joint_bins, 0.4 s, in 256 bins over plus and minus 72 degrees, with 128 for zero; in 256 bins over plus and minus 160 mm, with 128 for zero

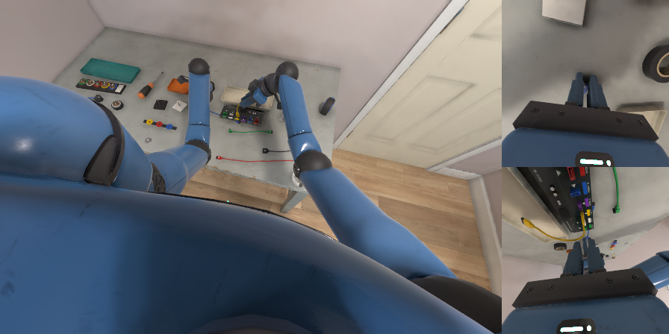R joints -31 47 57 38 -85 -62, 582 247 113, -8 67 -74, -99 -12 0, 14. L joints 22 29 81 -11 -104 -122, 567 457 15, 2 20 -98, 99 -12 0, 13. Torso joints 573. Camera 84 21 695, 37 15 -92, 37 -93 0

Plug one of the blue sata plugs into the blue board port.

128 128 128 128 128 128 38 129 130 127 128 128 126 0 128
